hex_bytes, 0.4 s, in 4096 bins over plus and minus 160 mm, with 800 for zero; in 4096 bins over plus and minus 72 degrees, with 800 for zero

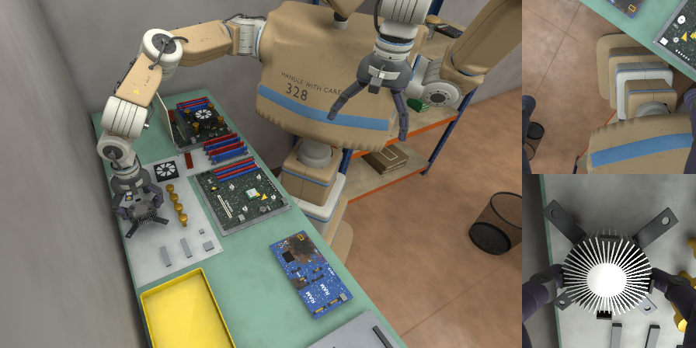R -305 668 517, -1 100 0, 88 1 48, 68, tips 0 -45 146, 0 40 146. L 231 367 518, 0 100 0, -89 0 45, 126, tips 0 75 146, 0 -74 147. Base. Camera 719, 2 71 71, 100 -3 0

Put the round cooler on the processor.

74DC1D6CB8008008009378007F380C80080D80D7FC8007FE800800800000800800800800800800800800800
